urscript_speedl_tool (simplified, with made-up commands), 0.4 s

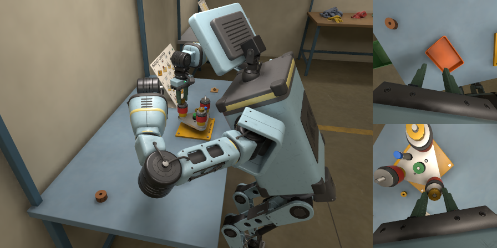R -28 608 1129, 0 100 -1, -68 -1 -73, 36. L -129 569 749, -1 100 0, 68 1 73, 40. Base. Camera 774, -1 56 83, 100 1 0

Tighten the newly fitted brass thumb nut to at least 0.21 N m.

right: speedl(in_tool([0.000, 0.000, 0.000, 0.01, -0.01, -2.05]), a=5)
right: rq_move(170)
left: speedl(in_tool([0.000, 0.000, 0.000, 0.00, 0.00, 0.00]), a=5)
left: rq_move(162)
set_base([0.000, 0.000, 0.000])
